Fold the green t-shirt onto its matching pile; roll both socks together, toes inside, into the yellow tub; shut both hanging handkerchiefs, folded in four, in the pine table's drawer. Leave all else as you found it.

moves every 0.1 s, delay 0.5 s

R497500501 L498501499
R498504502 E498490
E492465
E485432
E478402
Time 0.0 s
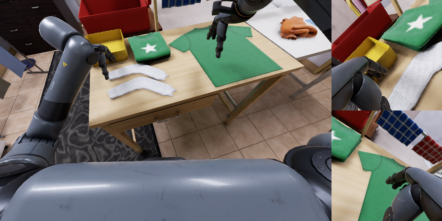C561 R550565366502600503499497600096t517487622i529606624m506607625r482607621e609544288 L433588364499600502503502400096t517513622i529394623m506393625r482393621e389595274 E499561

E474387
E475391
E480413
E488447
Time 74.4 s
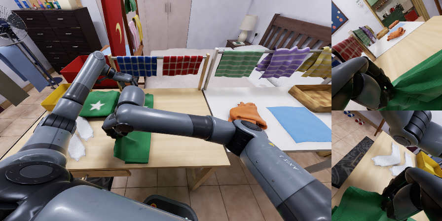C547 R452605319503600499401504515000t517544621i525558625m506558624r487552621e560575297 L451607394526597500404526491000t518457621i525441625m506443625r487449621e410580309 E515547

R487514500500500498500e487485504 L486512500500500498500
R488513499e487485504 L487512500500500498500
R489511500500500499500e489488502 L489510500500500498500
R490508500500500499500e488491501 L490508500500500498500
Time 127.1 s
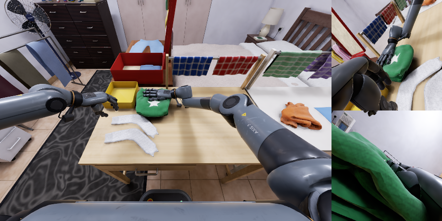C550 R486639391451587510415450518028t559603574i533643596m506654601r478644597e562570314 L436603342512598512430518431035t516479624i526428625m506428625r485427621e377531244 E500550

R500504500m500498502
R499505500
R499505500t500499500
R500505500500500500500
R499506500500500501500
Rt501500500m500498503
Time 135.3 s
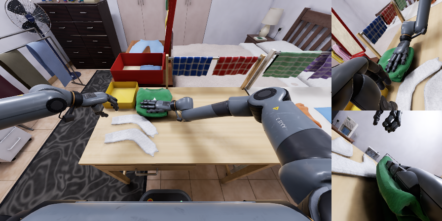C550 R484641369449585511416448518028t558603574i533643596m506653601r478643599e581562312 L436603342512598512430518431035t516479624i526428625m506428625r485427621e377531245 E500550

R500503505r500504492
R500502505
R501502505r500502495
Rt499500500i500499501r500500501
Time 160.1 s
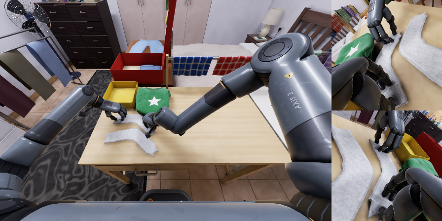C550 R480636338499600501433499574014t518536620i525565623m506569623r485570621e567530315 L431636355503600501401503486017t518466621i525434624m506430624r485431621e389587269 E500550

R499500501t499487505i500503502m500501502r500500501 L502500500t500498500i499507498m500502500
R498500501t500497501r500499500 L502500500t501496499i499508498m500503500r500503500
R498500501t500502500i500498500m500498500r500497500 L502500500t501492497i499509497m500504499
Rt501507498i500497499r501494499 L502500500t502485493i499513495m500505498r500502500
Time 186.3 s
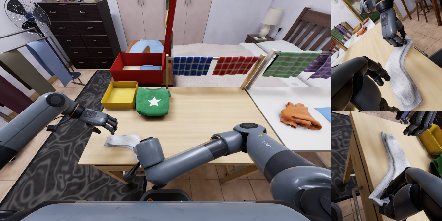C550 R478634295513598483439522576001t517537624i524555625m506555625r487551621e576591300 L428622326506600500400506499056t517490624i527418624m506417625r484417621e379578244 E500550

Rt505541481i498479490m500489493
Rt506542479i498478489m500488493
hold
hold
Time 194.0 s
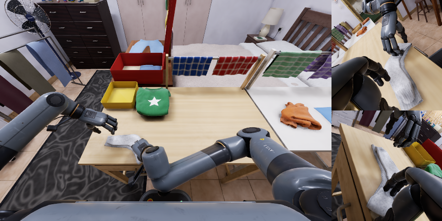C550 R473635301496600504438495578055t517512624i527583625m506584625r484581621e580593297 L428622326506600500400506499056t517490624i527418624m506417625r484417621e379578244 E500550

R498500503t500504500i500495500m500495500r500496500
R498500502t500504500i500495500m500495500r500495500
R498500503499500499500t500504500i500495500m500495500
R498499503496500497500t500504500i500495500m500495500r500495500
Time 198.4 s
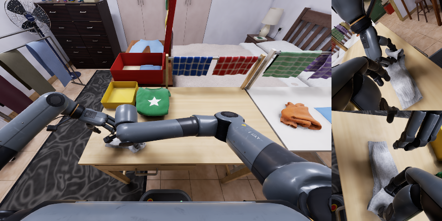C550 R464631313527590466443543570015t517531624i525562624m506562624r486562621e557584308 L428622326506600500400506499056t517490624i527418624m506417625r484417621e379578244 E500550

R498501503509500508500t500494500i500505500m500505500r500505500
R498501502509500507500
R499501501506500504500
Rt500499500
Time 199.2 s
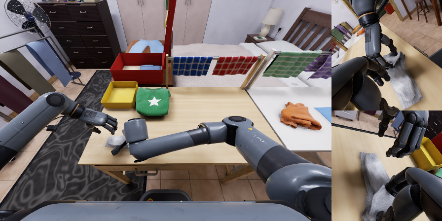C550 R462632316506600492438510578034t517522624i526572625m506572624r485572621e565588305 L428622326506600500400506499056t517490624i527418624m506417625r484417621e379578244 E500550

R501501499495500496500t502523494i499488497m500494498r500495500
R501502499495500496500t503531488i499482495m500490497r500497500e494495504
R501501498496500497500t503525490i499485496m500491498r500497500
R502500498497500498500t502515494i499490497m500492499r500496500
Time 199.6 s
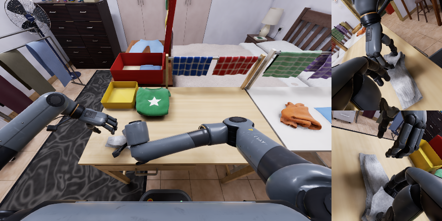C550 R462632316505600493438508578036t517521624i526573624m506573624r485573621e566588305 L428622326506600500400506499056t517490624i527418624m506417625r484417621e379578244 E500550

Ri499489497r500496500
R502500498499500499500t502514494i499487496m500494499r500495500
R502500498498500498500t502513495m500494499r500496500
R501500498498500498500t502514494i499486496m500493498r500496500
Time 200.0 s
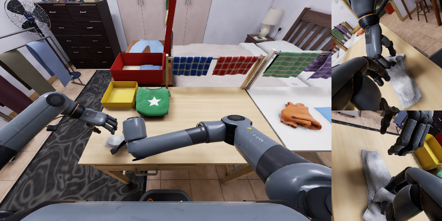C550 R462632316510599487438517577005t518542618i525561622m506567622r486567621e564587306 L428622326506600500400506499056t517490624i527418624m506417625r484417621e379578244 E500550

R501500498498500498500m500493498r500497500
R502500498497500498500t502517493i499485495m500492498
R502500498496500498500t503519491i499484494m500492497r500498500
R501500498496500497500t503521490i499483494m500491497r500498500
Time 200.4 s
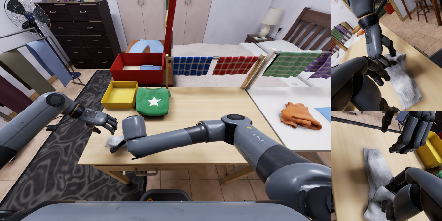C550 R463632315513598483439521576001t518544619i525561623m506562623r486562621e563586306 L428622326506600500400506499056t517490624i527418624m506417625r484417621e379578244 E500550

R501500498496500496500i499482493r500498500
R501500498496500496500t503521489m500490496
R501500499497500497500t503522489i498481493r500499500
R501499499498500498500r500499500
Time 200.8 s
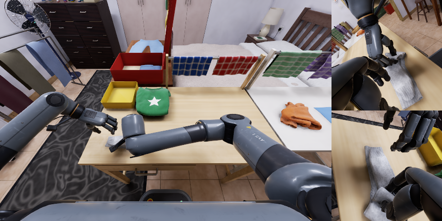C550 R464633314516597479440526575000t518544620i525561624m506561624r486558621e563586306 L428622326506600500400506499056t517490624i527418624m506417625r484417621e379578244 E500550

hold
R500500500499500500500t503523488i498481492m500490496r500499500
Rr500499500
hold
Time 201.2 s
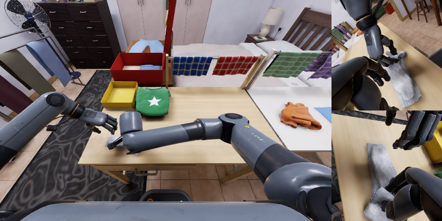C550 R464633313521594473441534574000t518544620i525560624m506560624r487556621e561585307 L428622326506600500400506499056t517490624i527418624m506417625r484417621e379578244 E500550

Rt503524488
Rm500490496
Ri498480492m500489496r500499500
hold
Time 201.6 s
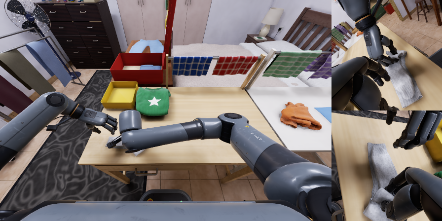C550 R465632313522593472442536573000t518544620i525560625m506560624r487555621e560585307 L428622326506600500400506499056t517490624i527418624m506417625r484417621e379578244 E500550

hold
R501497499502500501500t503525487m500489495r500499500
R501495499503500502500
R501492498504500503500i498479491
R501489498504500503500
R502487498504500503500
R502486498504500503500
R502488498503500503500
R502490498503500503500
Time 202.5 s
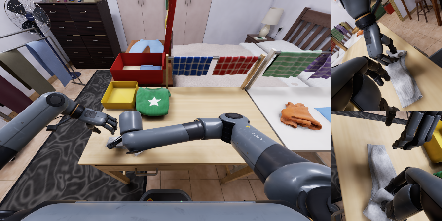C550 R465631312520594474441533574000t518544621i525560625m506560625r487553621e561585307 L428622326506600500400506499056t517490624i527418624m506417625r484417621e379578244 E500550

R503491495504500504500
R505492494505500504500
R507494492505500504500
R508494490505500504500
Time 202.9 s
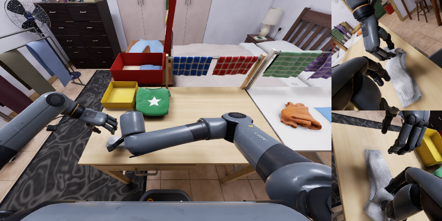C550 R465626312516597480440525576000t518544621i525560625m506560625r487553621e564584307 L428622326506600500400506499056t517490624i527418624m506417625r484417621e379578244 E500550

R508494489506500504500
R507495490506500504500
R506497493505500504500
R505498494504500504500
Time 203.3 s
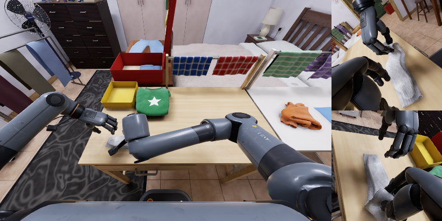C550 R467622310510599486439517577000t518544621i525560625m506560625r487553621e567584307 L428622326506600500400506499056t517490624i527418624m506417625r484417621e379578244 E500550

Rm500488495
hold
hold
hold
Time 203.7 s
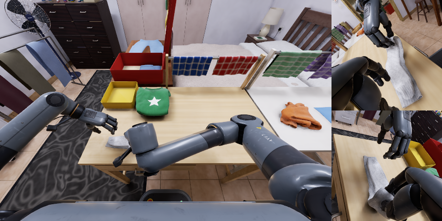C550 R470619306504600495438506578000t518544621i525560625m506560625r487553621e572585305 L428622326506600500400506499056t517490624i527418624m506417625r484417621e379578244 E500550

hold
R501502498499500499500
R502504497498500498500
R504507495497500497500
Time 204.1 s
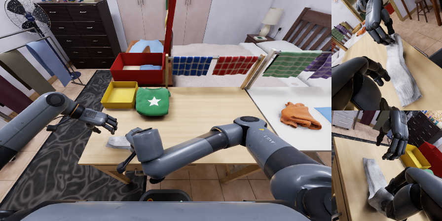C550 R471619305500600499438501578000t518544621i525560625m506560625r487553621e575586304 L428622326506600500400506499056t517490624i527418624m506417625r484417621e379578244 E500550

R505510494496500497500e502499499
R505512493496500497500
R505512494497500497500
R504511495497500497500
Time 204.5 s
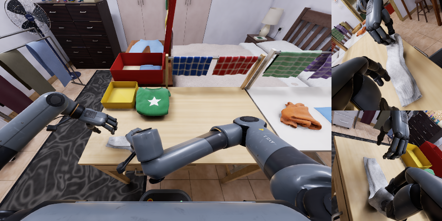C550 R471620304501600498438503578000t518544621i525560625m506560625r487553621e574586304 L428622326506600500400506499056t517490624i527418624m506417625r484417621e379578244 E500550

R503510497496500497500
R500509499492500494500
R498507501489500491500
R498505502487499490500
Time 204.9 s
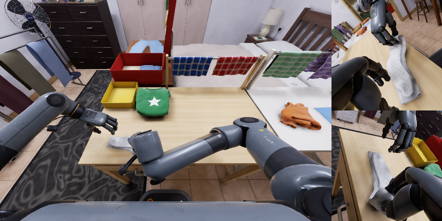C550 R473625301506600492438510578000t518544621i525560625m506560625r487553621e575587303 L428622326506600500400506499056t517490624i527418624m506417625r484417621e379578244 E500550

R498505503487499489500
R498504504487500489500
R497503503487500490500
R497502504488500491500
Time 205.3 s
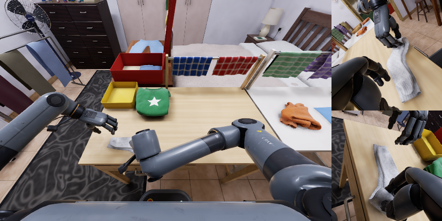C550 R474629300513598483440522577000t518544621i525560625m506560625r487553621e574588303 L428622326506600500400506499056t517490624i527418624m506417625r484417621e379578244 E500550

R496501505489500491500
R496501505489500490500e479492506
R495502505489500490500e479487508
R495502506489500491500e480483509
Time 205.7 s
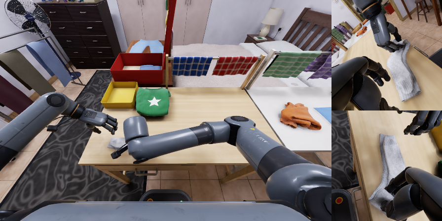C550 R474631301528589464445546569000t518544621i525560625m506559625r487553621e566587305 L428622326506600500400506499056t517490624i527418624m506417625r484417621e379578244 E500550

R496501506489500491500e480481508
R497501505489500491500r500499500e479480507
R497501504489500492500e479482505
R498500503493501495500
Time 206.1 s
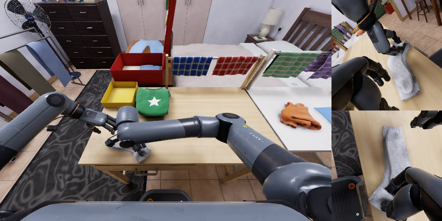C550 R473631302541576449453565559000t518543621i525559625m506559625r487553621e557585307 L428622326506600500400506499056t517490624i527418624m506417625r484417621e379578244 E500550

R500500501
hold
hold
hold
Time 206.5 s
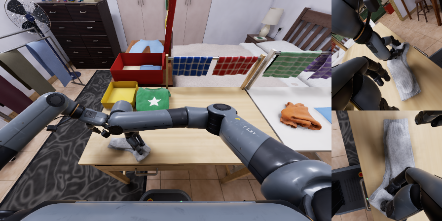C550 R471631304550559437463581546000t518543621i525559625m506559625r487553621e548577311 L428622326506600500400506499056t517490624i527418624m506417625r484417621e379578244 E500550

hold
R499499501506500504500t503524488i498481492m500490495e508493504
R499499502511500508500t502520491i499483494m500491496e515485508
R499499502512500510500t502514494i499487495m500493497r500502500
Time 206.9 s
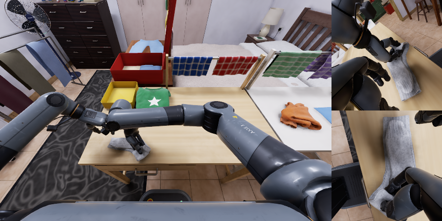C550 R471631304551555434465583543000t518543621i525559625m506559625r487552621e545575311 L428622326506600500400506499056t517490624i527418624m506417625r484417621e379578244 E500550

R499499502512500510500t500501500i500495498m500498499r500506500
R499500501512500510500t499492502i500500499m500501500r499508500
R499500501512500510500t499491502i500501500
R499500501512500510500t499490501i500503500m500503499r500504500
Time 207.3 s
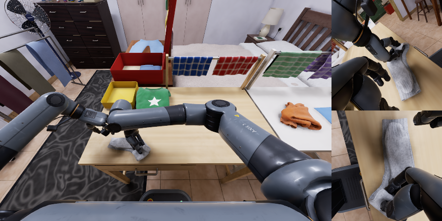C550 R471631305549561438462579548000t518543621i525559625m506559625r487552621e546574312 L428622326506600500400506499056t517490624i527418624m506417625r484417621e379578244 E500550

R500500501512500510500r500502500
R500500501512500510500t500497500i500502500m500502500r500502500
R500501500512500509500t500499500i500502500m500502500r500503500
R499501500511500509500i500502500
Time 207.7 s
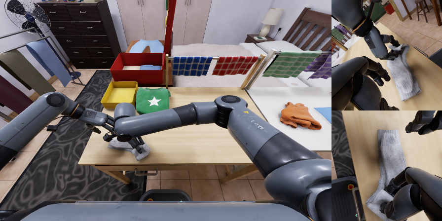C550 R470632306539578451451562561004t517538623i525559624m506559625r486559621e554571314 L428622326506600500400506499056t517490624i527418624m506417625r484417621e379578244 E500550

R499501500511500509500t500498500i500503500m500503500r500503500e513502498
R500501501512500509500i500502500
R500501500512500509500t500497500i500503500m500503500r500503500
R500501500509500508500
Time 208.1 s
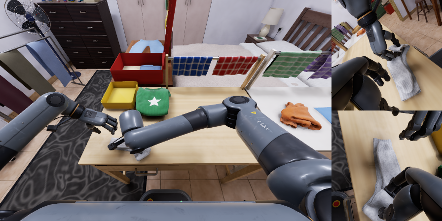C550 R469632307526591467443542571015t516530623i525562625m506562624r486562621e561571313 L428622326506600500400506499056t517490624i527418624m506417625r484417621e379578244 E500550

R499500501507500507500t500497500i500503500m500503500r500503500
R499500502507500506500t500497500i500503500m500503500r500503500
R498501501507500506500
R499501501507500506500t501496500i500503500m500503500r500503500
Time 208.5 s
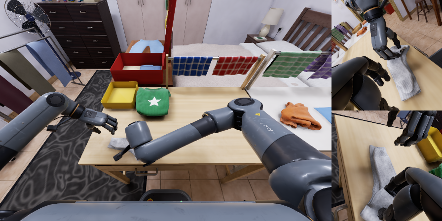C550 R468632308513598484439520577019t516529623i525565624m506565624r486565621e567572312 L428622326506600500400506499056t517490624i527418624m506417625r484417621e379578244 E500550

R499500502507500505500
R499501501504500503500t500498500
hold
R500500500
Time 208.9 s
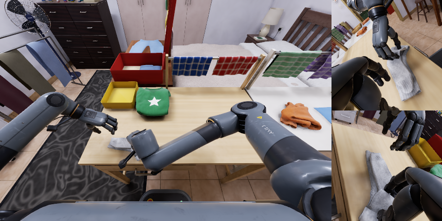C550 R467632309502600496438505578026t516525623i525568624m506569624r485569621e571575311 L428622326506600500400506499056t517490624i527418624m506417625r484417621e379578244 E500550

hold
hold
R499499502496500496500
R498497504490500492500t500501500r500498500e488487508
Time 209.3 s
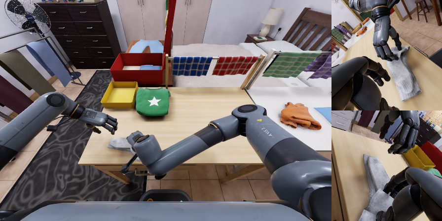C550 R467633309496600504438495578032t517522623i526571625m506571624r485571621e573577309 L428622326506600500400506499056t517490624i527418624m506417625r484417621e379578244 E500550

R497496504488500490500r500499500
R497496503488500490500
R498496503488500490500r500501500
R498496502488500491500t500502500i500498500m500498500r500498500
R497498503491500493500t500504500m500499500r500495500
